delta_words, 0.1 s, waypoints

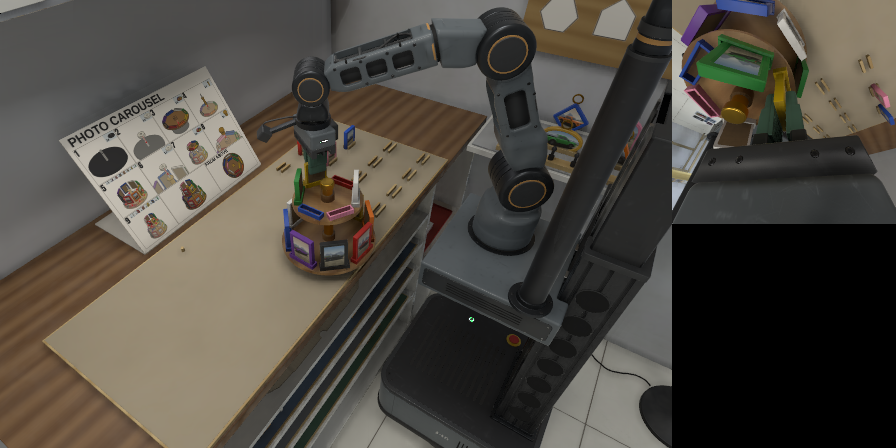R -49 564 776, 0 100 -1, -44 0 90, 9. Base. Camera 770, -1 69 72, 100 1 0

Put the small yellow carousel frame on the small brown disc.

R right 0 tipaway 0 open 18 B500500500
